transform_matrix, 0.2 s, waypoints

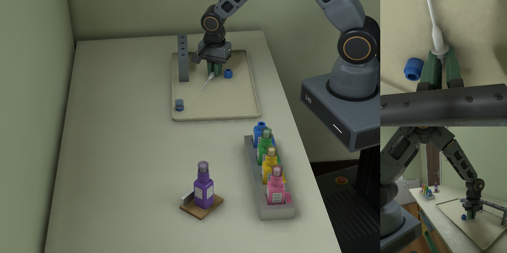R 401 -275 18, -1 0 -100, 68 -73 -1, 10. Base. Camera 1086 1373 1082, -27 -76 -58, -93 36 -3
matrix: 0.729 0.684 -0.009 0.401 0.684 -0.729 0.001 -0.275 -0.006 -0.006 -1.000 0.018; gripper: 0.010
base: 0.000 0.000 0.000

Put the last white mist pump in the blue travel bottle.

matrix: 0.768 0.637 -0.067 0.401 0.639 -0.769 0.026 -0.272 -0.035 -0.063 -0.997 0.046; gripper: 0.000
